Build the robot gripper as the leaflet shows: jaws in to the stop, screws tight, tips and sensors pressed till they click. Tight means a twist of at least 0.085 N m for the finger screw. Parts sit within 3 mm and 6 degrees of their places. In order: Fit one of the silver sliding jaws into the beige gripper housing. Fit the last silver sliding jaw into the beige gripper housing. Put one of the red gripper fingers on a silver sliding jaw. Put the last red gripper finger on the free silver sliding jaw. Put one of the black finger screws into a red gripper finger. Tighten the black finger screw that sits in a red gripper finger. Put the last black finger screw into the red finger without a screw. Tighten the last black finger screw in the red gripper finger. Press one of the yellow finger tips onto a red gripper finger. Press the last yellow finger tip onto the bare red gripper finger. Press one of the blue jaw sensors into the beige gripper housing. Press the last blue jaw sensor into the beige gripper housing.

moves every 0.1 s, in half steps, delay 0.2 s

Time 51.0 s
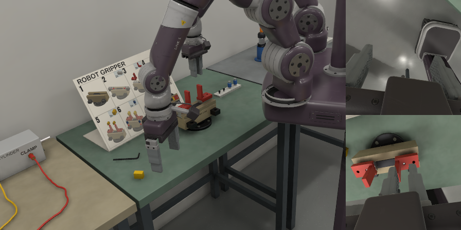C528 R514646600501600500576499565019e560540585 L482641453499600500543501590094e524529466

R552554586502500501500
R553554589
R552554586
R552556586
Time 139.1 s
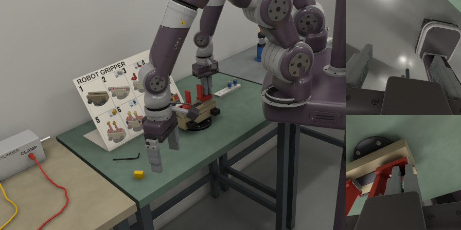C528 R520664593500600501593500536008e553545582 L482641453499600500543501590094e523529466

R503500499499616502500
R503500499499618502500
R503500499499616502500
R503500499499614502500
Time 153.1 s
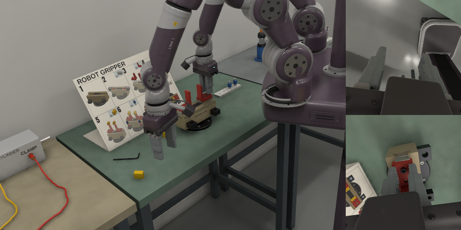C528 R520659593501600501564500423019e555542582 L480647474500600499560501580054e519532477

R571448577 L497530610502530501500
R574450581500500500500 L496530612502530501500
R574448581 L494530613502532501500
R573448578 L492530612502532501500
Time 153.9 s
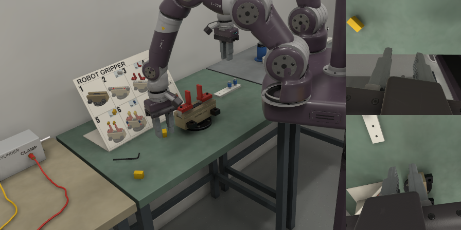C528 R548637624499600500564500423019e581526592 L477661521500600499589501546036e512545506

R573448578 L493530610502530501500
R569452572 L493532610502528501500
R543470545 L494532609504526502500
R518488514 L492534602504526502500
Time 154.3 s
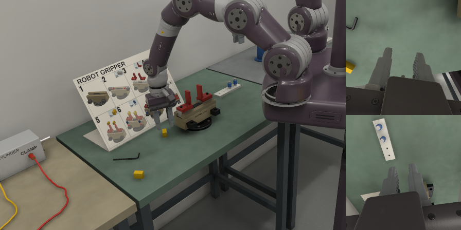C528 R563626641499600500564501423019e591523595 L476668545500600499597500525036e511556521

R504496500 L494542574502524501500
L497544540502520501500
L499528517
hold
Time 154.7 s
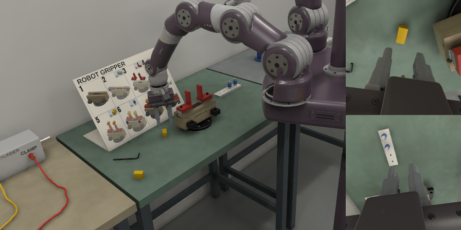C528 R565625643500600500564500423019e592523596 L475675561500600499599500510036e512566529

hold
hold
hold
hold
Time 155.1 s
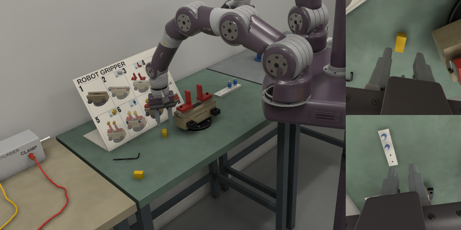C528 R565625643500600500564500423019e592523596 L475677562500600500600500507036e511570530

R500498496
R498498495 L500498496
hold
L502498496
hold
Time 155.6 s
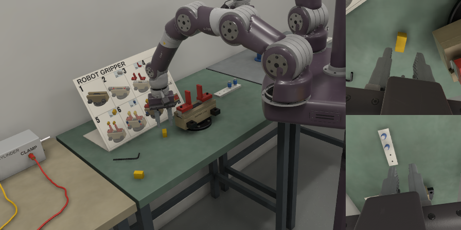C528 R565625643500600500564500423019e591523596 L474677562500600500600500507036e511570530

hold
L495514498
R502498496 L490532498503502499500
L493544497
L499546497
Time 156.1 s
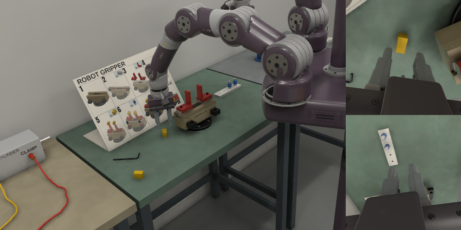C528 R565625643500600500564500423019e591523596 L473681562500600500600500507036e510574530

L501530498
L501508498
hold
L502498496500500500464
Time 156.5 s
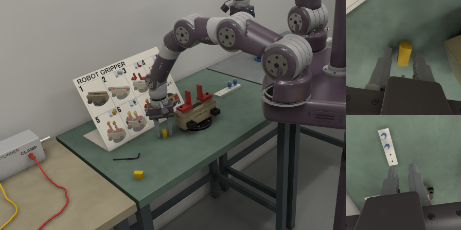C528 R565625643500600500564500423019e591523596 L473687562500600500600500506036e509579531

hold
hold
hold
L501496498
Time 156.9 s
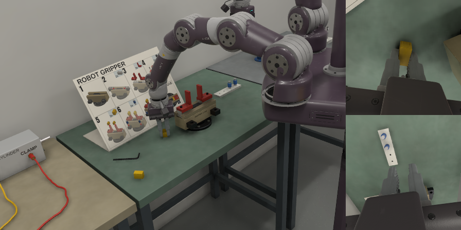C528 R565625643500600500564500423019e591523596 L473687562500600500600500506016e509579531

L501484498
L501470498
L501450498
L503440499
L503458497
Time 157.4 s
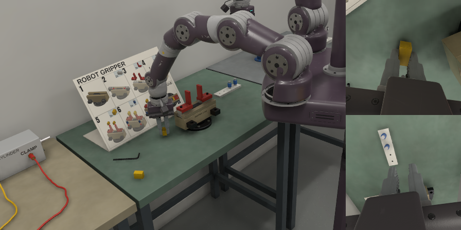C528 R565625643500600500564500423019e591523596 L473683562500600501600500506016e510574530

L502484496
hold
hold
L516452507500488500500
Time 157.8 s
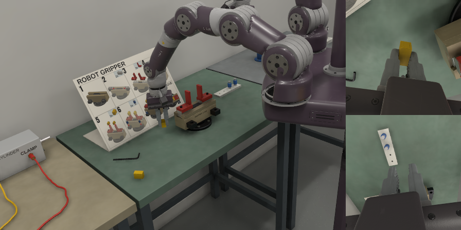C528 R565625643500600500564500423019e591523596 L473676562500600500600500506016e511570530

L532406516500476500500
L541386520500472500500
L543390521498470499500
L550394526498470499500
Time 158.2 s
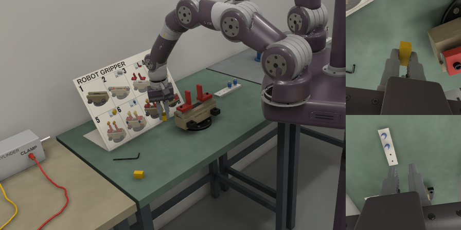C528 R565625643500600500564500423019e591523596 L477664565500600501598500517016e516557529

L560404533499470497500
L575428542499468497500
L589450550498466499500
L598478556498470499500
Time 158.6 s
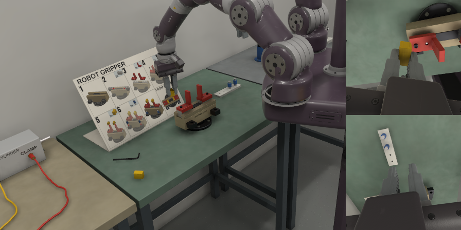C528 R565625643500600500564500423019e591523596 L488643571499600501592500539016e527544529

L598498556501474498500
L574520539501480498500
L545534522501484498500
L520526509503490499500
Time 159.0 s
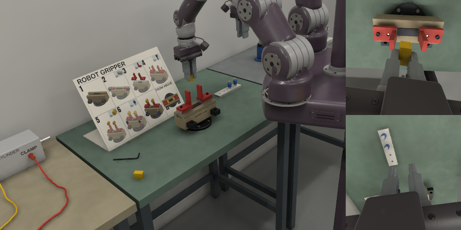C528 R565625643500600500564500423019e591523596 L508640583499600500582501557016e537543535

hold
hold
hold
hold
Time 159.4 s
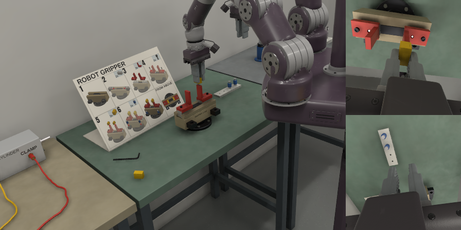C528 R565625643500600500564500423019e591523596 L512644585500600500578500562016e538545537

hold
hold
hold
hold
L503500499500498500500
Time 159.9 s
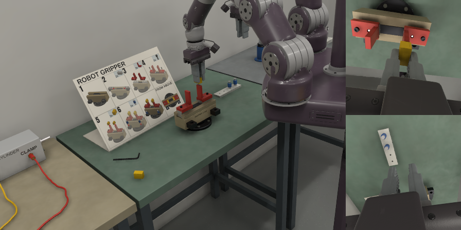C528 R565625643500600500564500423019e591523596 L512644585500600500579500562016e538545537

L504504500499494502500
L504506500501494503500
L504508500
L503508499
L502508496
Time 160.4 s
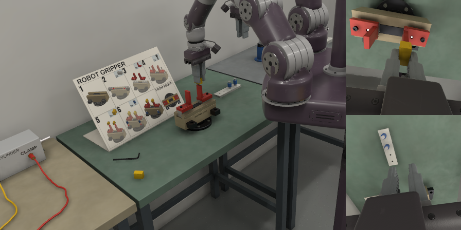C528 R565625643500600500564500423019e591523596 L512646586499600500576500564016e538545537

L502508496
L501510498
L501510498
L501508498
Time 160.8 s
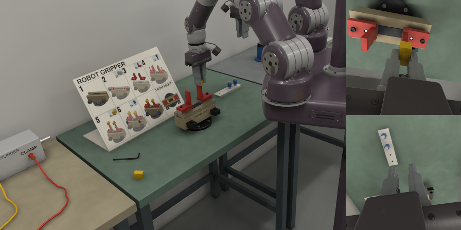C528 R565625643500600500564500423019e591523596 L513648586499600500577500564016e538547538

L501508498
L501510498
L501512498
L501512498
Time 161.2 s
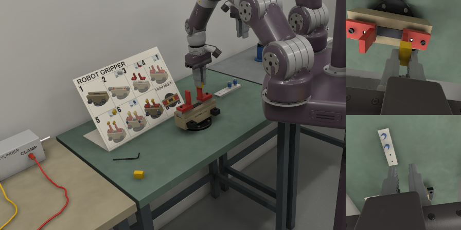C528 R565625643500600500564500423019e591523596 L513650586499600500576501564016e538548539

L501512498
L501516498
L501518498
L499518497
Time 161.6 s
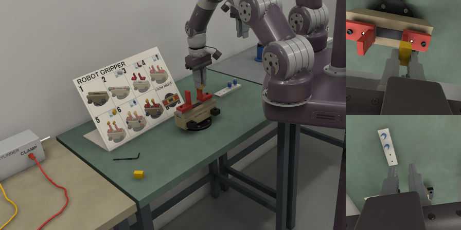C528 R565625642500600500564500423019e591523596 L513651586499600501576501564016e537549539

L501518498
L501498498
hold
hold
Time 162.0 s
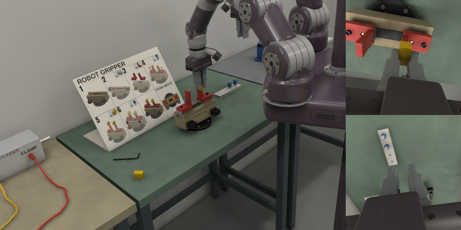C528 R565625642500600500564500423019e591523596 L513652586499600501576500564016e537549539

hold
hold
hold
L501500498500500500516
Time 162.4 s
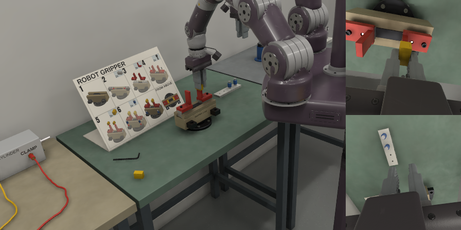C528 R565625643500600500564500423019e591523596 L513652586499600500576500564016e537549539

hold
hold
hold
L502490496
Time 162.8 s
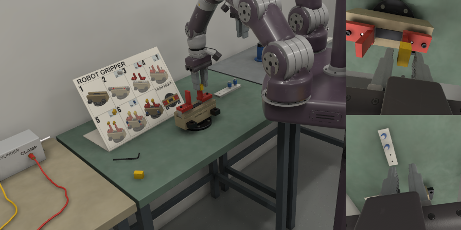C528 R565625643500600500564500423019e591523596 L513652586499600500576500564032e537549539

L500466496
L493448486500496500504
L476450450500484500500
L460470412500476500500
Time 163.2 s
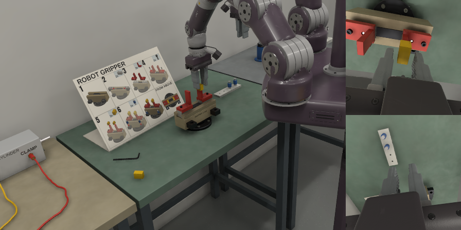C528 R565625643500600500564500423019e591523596 L512648586499600501576500565033e538545537

L453500394498478499500
L453524388498480499500
L453536388498480499500
L453538388500478500500
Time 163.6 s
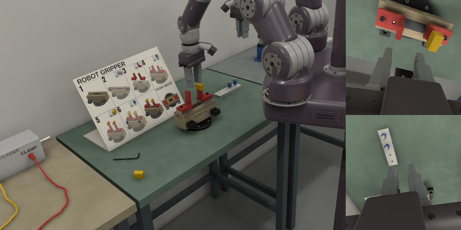C528 R565625643500600500564500423019e591523596 L505643571499600501567500574036e535539528

L451538389500478500500
L445538393497478501500
L439540396497478501500
L432538402499478502500
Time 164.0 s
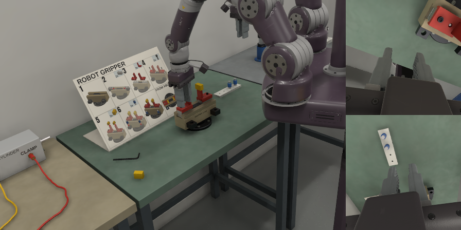C528 R565625643500600500564500423019e591523596 L494651548500600501555499584036e526539519

L423538407499478502500
L419540412497480501500
L416540413497480501500
L415540415499480502500
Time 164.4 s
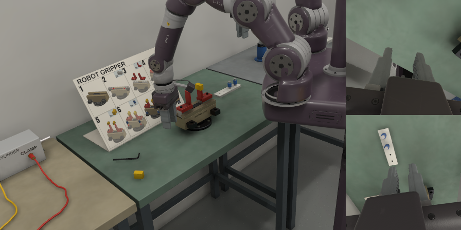C528 R565625643500600500564500423019e591523596 L477661525500600500539500592036e511547506

L414540416499480502500
L421544421499482502500
L443548440499484502500
L468546464499488502500
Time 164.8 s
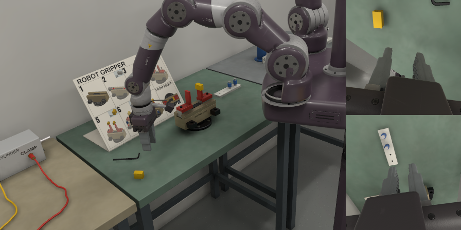C528 R565625643500600500564500423019e591523596 L459669508501600500526500597036e499559496

L488528484
L498508495498498504500
hold
hold
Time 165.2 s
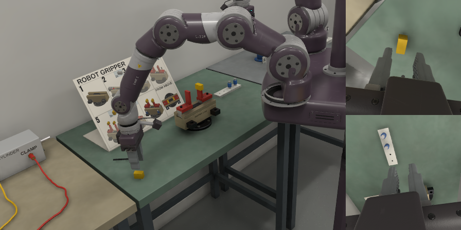C528 R565625642500600500564500423019e591523596 L453677501501600500519500598036e496566493

L499518497500498500500
L495536496
L498548495
L501548498
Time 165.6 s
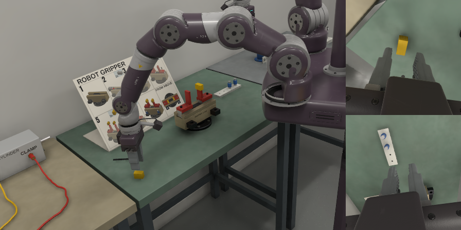C528 R565625642500600500564500423019e591523596 L453680501500600500518500598036e495569493

L503530499
hold
hold
L501498498500498500464
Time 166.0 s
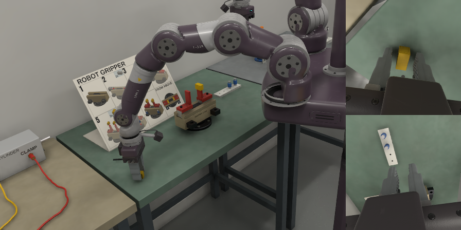C528 R565625642500600500564500423019e591523596 L452688500500600500518500598036e494575493

hold
hold
hold
L503496499
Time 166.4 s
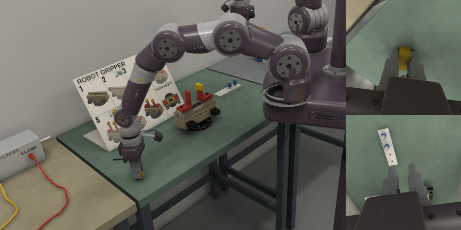C528 R565625642500600500564500423019e591523596 L452688500500600499517500599016e494575493

L503486499
L502470501
L502450501
L503440499
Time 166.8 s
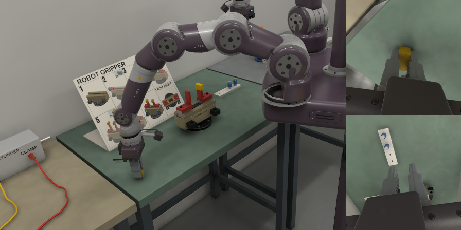C528 R565625642500600500564500423019e591523596 L452685500500600500517500599016e494572493

L501456498
hold
hold
L500498500
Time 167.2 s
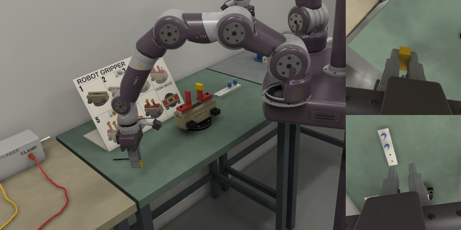C528 R565625642500600500564500423019e591523596 L452677500500600499517500599016e496566493

L506494507502502501500
L526478540502512501500
L550462575500520500500
L560452592500524500500
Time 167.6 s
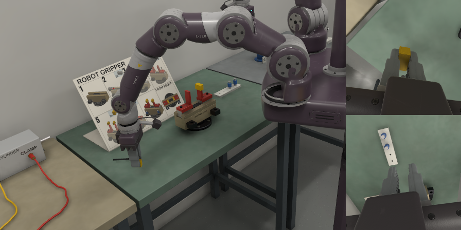C528 R565625642500600500564500423019e591523596 L454675504500600500521500598016e497563495

L562450597501526498500
L561450599501526498500
L560452596501524498500
L560452596501526498500
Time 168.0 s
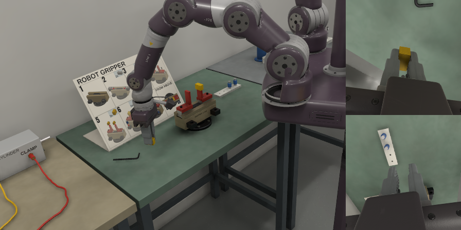C528 R565625643500600500564500423019e591523596 L467665524499600500538501592016e507553507

L563452595501526498500
L563452595501526498500
L561452595501526498500
L559450598503526499500
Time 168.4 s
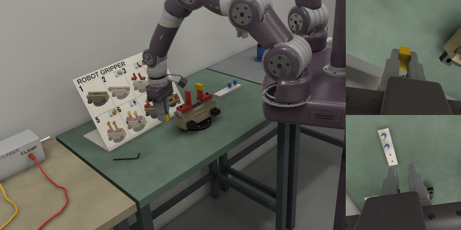C528 R565625643500600500564500423019e591523596 L480655545499600499555501584016e517546518

L560452596503524499500
L560454596501522498500
L557460593501520498500
L546490570501520498500
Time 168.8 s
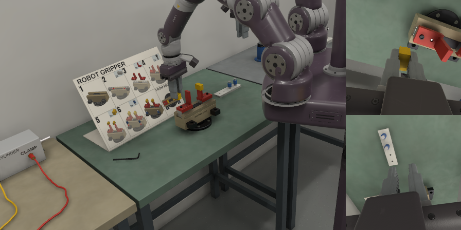C528 R565625643500600500564500423019e591523596 L492645566499600500569501573016e528543526

L529518543501516498500
L513518519503510499500
hold
hold
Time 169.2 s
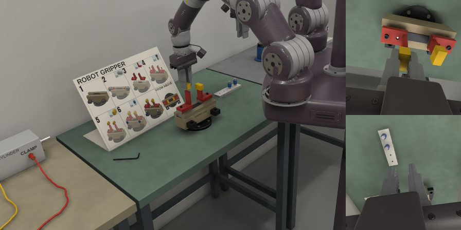C528 R565625643500600500564500423019e591523596 L499646577500600500576500564016e531546533

hold
hold
hold
L502502496
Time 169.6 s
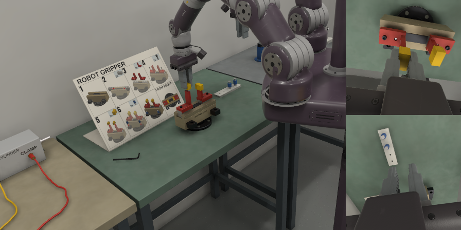C528 R565625643500600500564500423019e591523596 L499646577500600501577500564016e531546532

L501506494498498499500
L501508494
L500508496
L501510498
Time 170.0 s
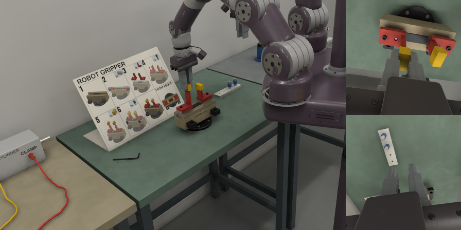C528 R565625643500600500564500423019e591523596 L499647577501600499576500565016e531547533

L501510498
L502512496
L501516498
L501520498
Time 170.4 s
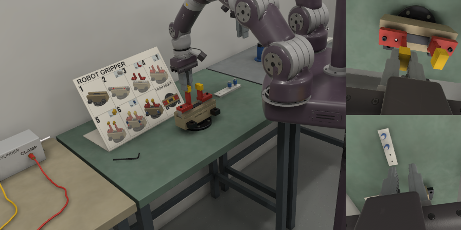C528 R565625643500600500564500423019e591523596 L499648577501600499576500565016e530548533

L501514498
L502512496
L502512496
L501516498
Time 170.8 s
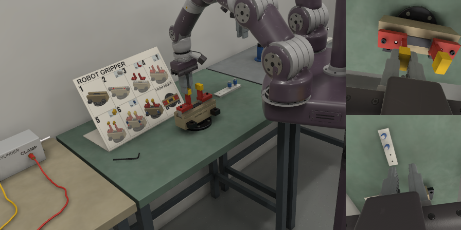C528 R565625643500600500564500423019e591523596 L499651577500600499576500565016e530549534

L500518500
L501516498
hold
L501500498
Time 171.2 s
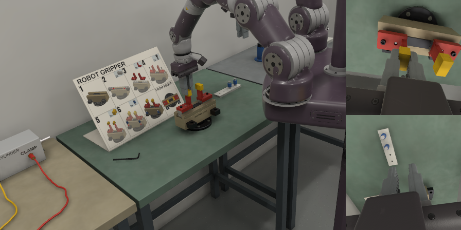C528 R565625642500600500564500423019e591523596 L499652577500600499576500565016e529550535

hold
hold
L501500498
hold
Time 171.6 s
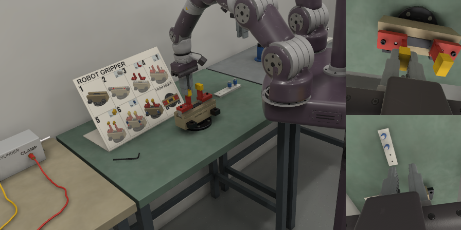C528 R565625643500600500564500423019e591523596 L499652577501600499576500565016e530550534

hold
R487540505500458500508 L501500498500500500516
R475580513500416500500 L501496498
R469598515500398500500 L501472498
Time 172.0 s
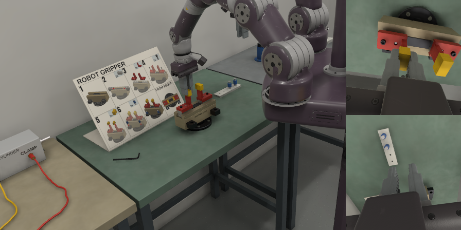C528 R565626643500600501566500425019e591523596 L499652577500600499576500565016e530550534

R469596515500398500500 L500446491
R470600513502404501500 L494434458
R470604513502408501500 L489436421
R470596513502406501500 L484452397
